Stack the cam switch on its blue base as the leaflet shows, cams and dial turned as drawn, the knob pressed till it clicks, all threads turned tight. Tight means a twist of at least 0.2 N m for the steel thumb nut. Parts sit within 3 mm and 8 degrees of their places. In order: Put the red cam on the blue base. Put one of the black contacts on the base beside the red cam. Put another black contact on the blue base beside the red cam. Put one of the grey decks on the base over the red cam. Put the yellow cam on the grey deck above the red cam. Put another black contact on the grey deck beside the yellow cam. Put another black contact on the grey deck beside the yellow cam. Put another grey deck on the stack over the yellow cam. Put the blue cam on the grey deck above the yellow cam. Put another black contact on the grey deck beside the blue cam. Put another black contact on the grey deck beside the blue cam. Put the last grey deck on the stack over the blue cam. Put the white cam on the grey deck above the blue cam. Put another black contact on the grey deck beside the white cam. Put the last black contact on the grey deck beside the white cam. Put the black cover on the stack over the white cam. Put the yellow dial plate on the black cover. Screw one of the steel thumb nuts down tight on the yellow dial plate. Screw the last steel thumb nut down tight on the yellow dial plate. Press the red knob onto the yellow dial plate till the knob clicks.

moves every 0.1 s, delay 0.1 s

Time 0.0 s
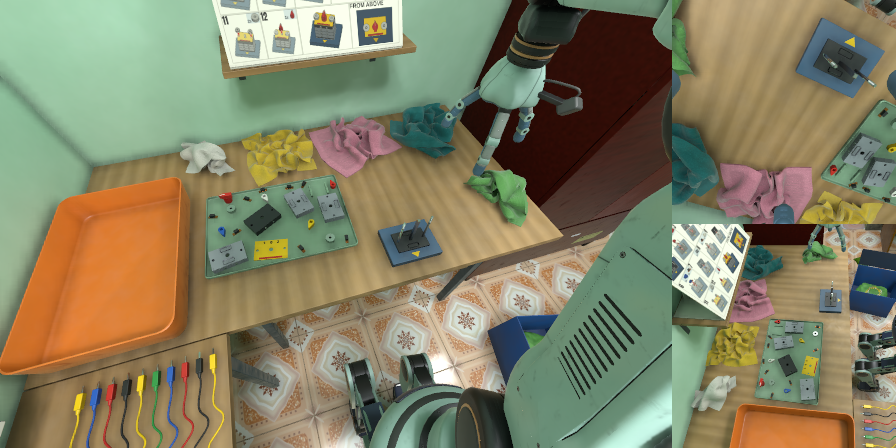C556 R573586357501600501402501482142t500418647i571541647m429541647e554513273

hold
B501502500
B502507500
B504513500
B506520500
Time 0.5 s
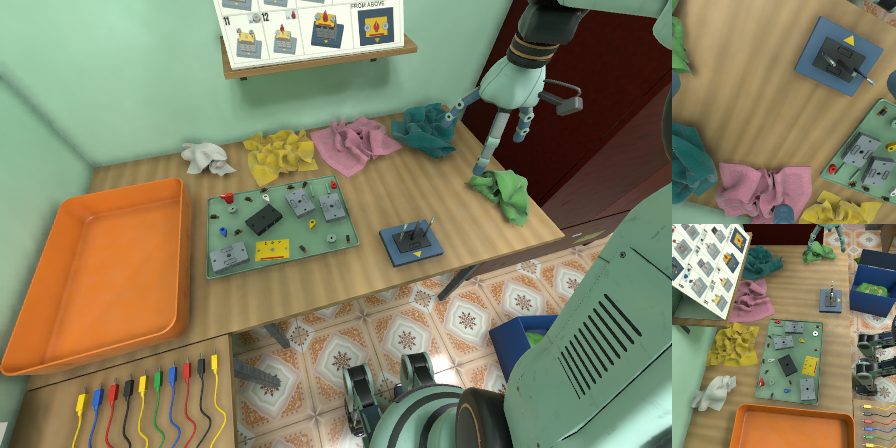C556 R573586357500600501402501482142t500418647i571541647m429541647e555513272

B507526500
B508530500
B509532500
B510533500
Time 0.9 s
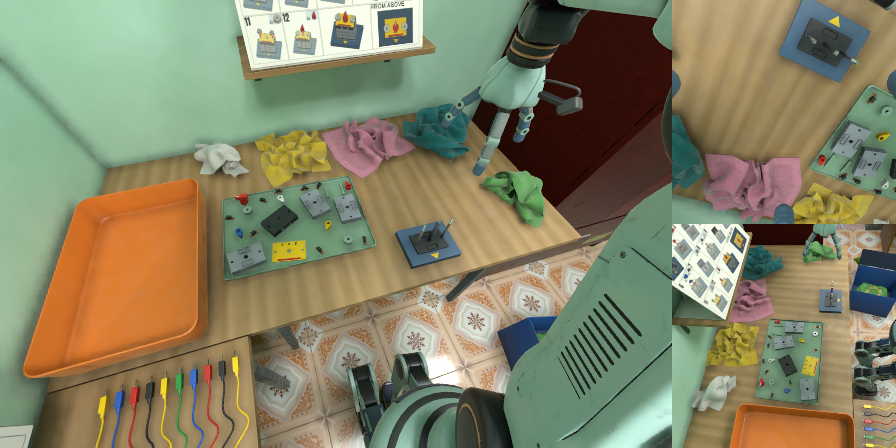C556 R573586357501600501402501482142t500418647i571541647m429541647e556513272

B509533500
B509531500
B508528500
B507524500
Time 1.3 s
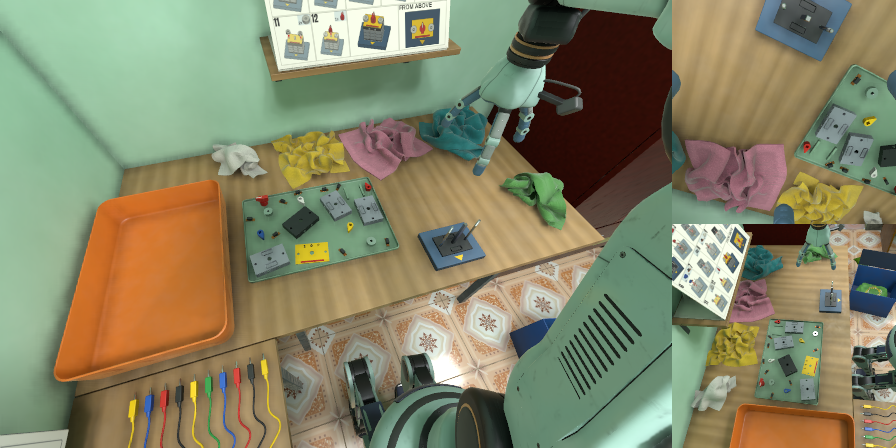C556 R573586357501600501402501482142t500418647i571541647m429541647e556513272

B505519500
B503512500
B501505500
hold
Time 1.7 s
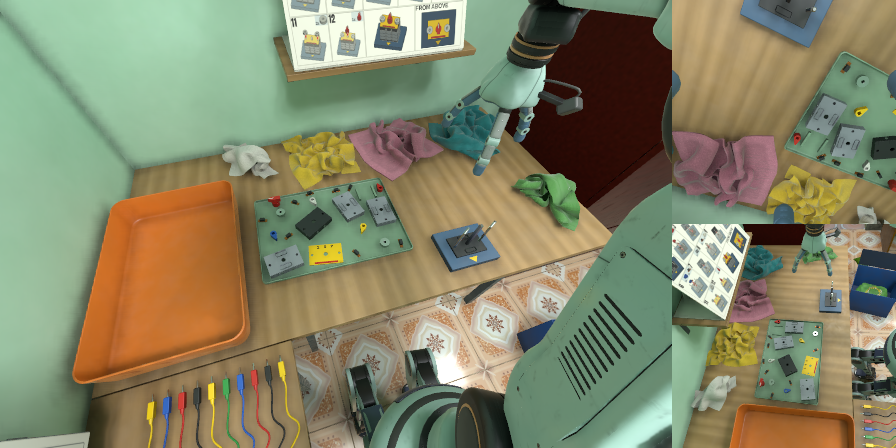C556 R573586357501600501402501482142t500418647i571541647m429541647e555513272

hold
hold
hold
R491495495499501500500t500503500i497498500m503498500
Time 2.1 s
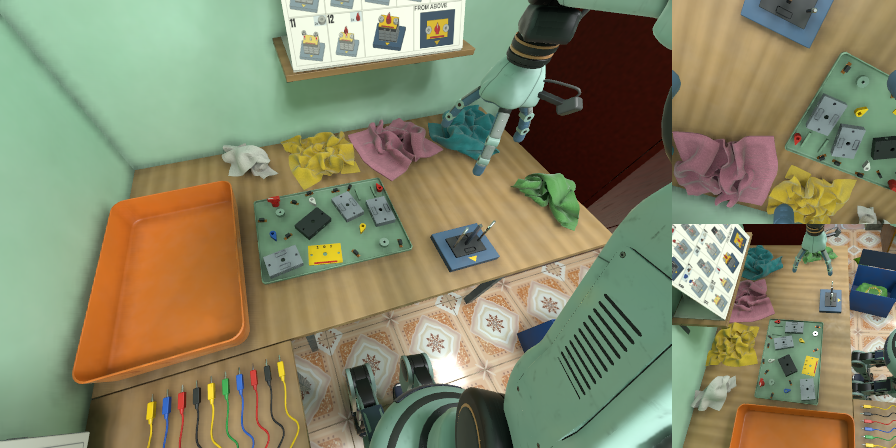C556 R573586357501600501402501482142t500418647i571541647m429541647e554513273

R481490489498503499500t500512500i490494500m510494500
R468484481498505499500i490494500m510494500
R459479476497507499500t500510499i491495499m509495499
R452475472496508499500t500506499i497498499m503498499
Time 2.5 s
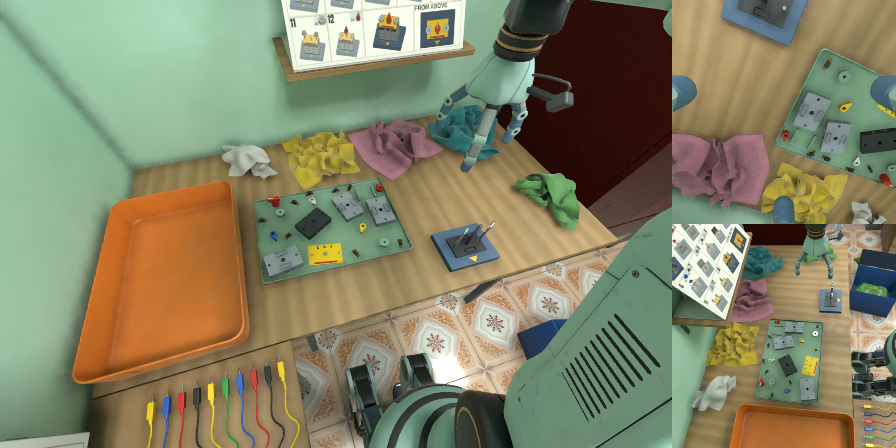C556 R563581351502600499401502488124t500430647i561535647m439535647e552511268

R449474471496508499500t500500501i499500500m501500500
R449474470495508498500t500499501i494497501m506497501
R449474470495508499500t500501500i499499500m501499500
R449474471495508499500t500502500i495497501m505497501
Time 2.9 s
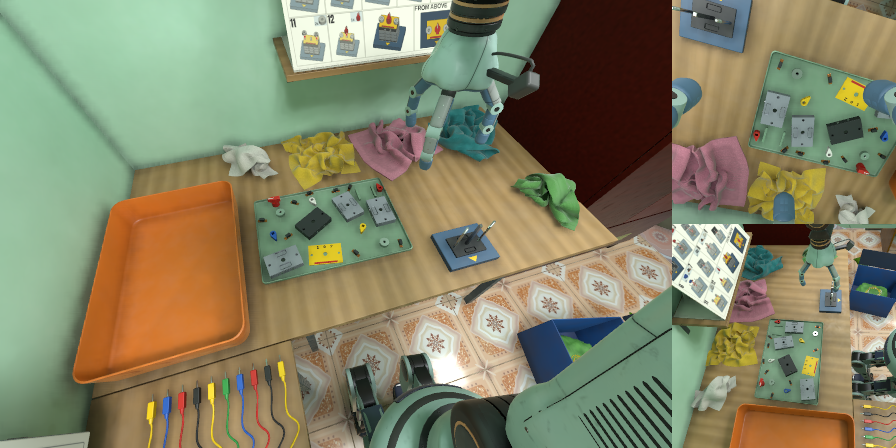C556 R541570338505600493400505500115t500432647i556532647m444532647e550508258

R449474471495508499500t500508501i491495501m509495501
R452476473496507499500t500501500i502501500m498501500
R456478475496507499500t500499499
R466483480496506499500
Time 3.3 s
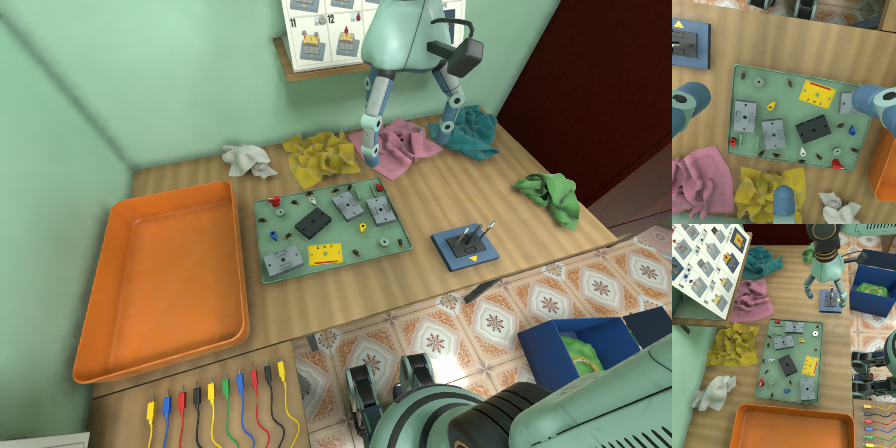C556 R519559326506599487401507511108t500436647i553530648m447530648e550508255

R477489487497504499500
R488494493
R496498498
hold
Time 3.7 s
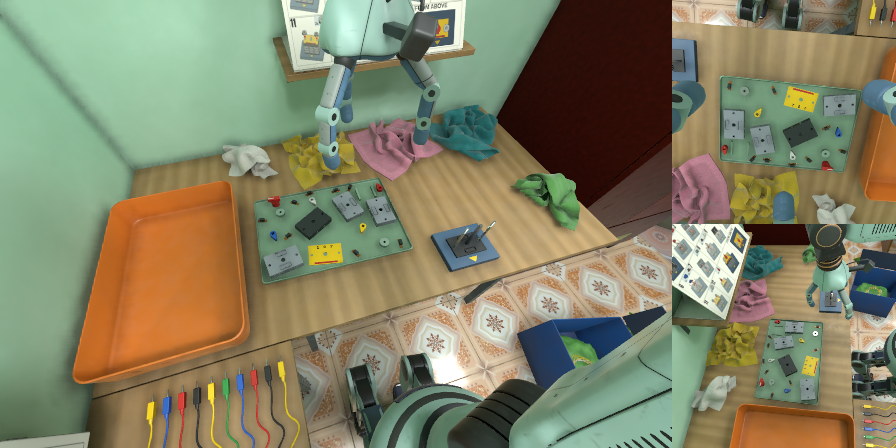C556 R511554320507598484402509516115t500434646i557533647m443533647e549508256

hold
R503509505500497501500t500509500i496498499m504498499
R506520510500494501500t500515500i491495499m509495499
R510531516500490500500i490495500m510495500
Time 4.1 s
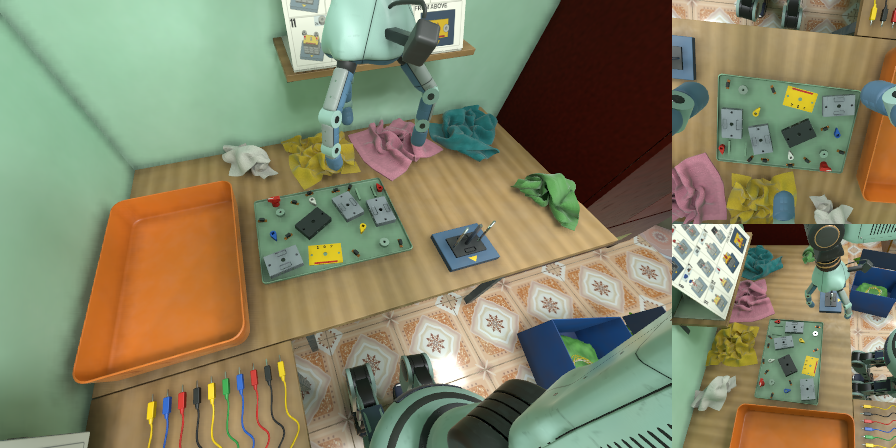C556 R512557322506599484401508513108t500439647i555531647m446531647e549508257

R514540521501487500500t500506500i489494500m511494500
R516547525501485500500i489494500m511494500
R517551526501484500500t500502500i490494500m510494500
R517553527501483500500t500505500i490494500m510494500
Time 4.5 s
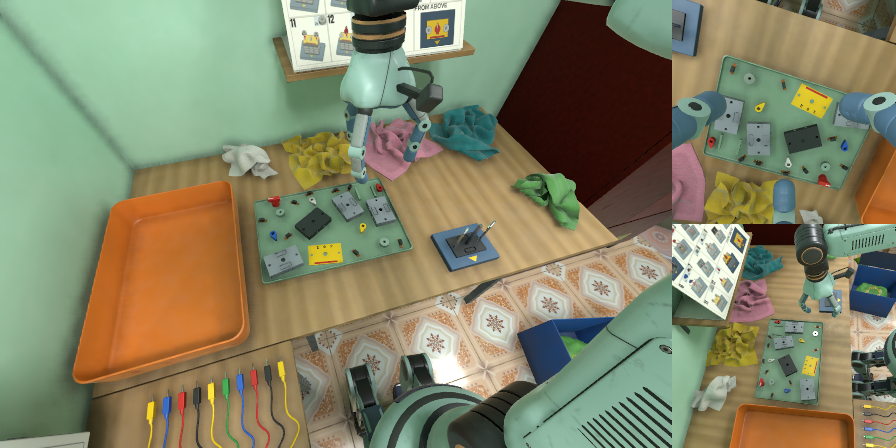C556 R518575332509598485401508493082t500449647i541524646m459524646e547509261

R518553527501483500500t500509500i490494500m510494500
R518552527501483499500t500512500i490494500m510494500
R517552526501483499500t500512500i495497500m504497500
R517552527501483499500t500512500i496497500m504497500
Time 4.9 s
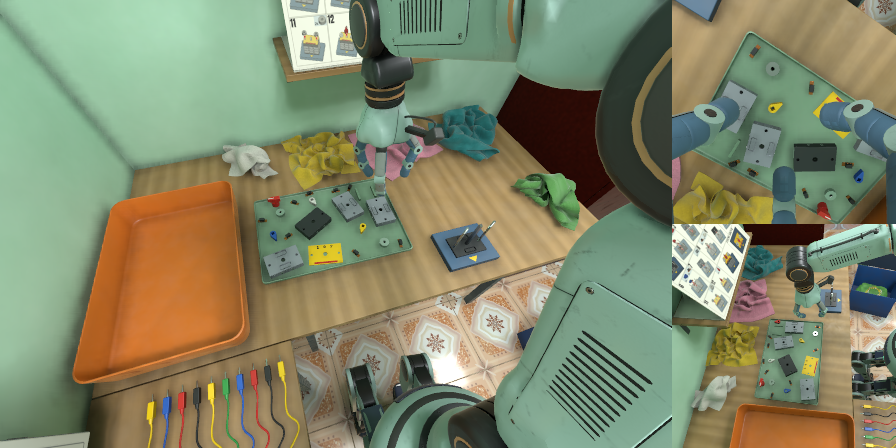C556 R526599343513598488406509468057t500460647i530517647m470517647e544513271

R518553528501483499500t500501499i497498499m503498499
R518553528501482499500t500504499i491495498m510495498
R517552526500483499500t500502500i498499500m502499500
R516549525500484499500t500507499i495497499m505497499
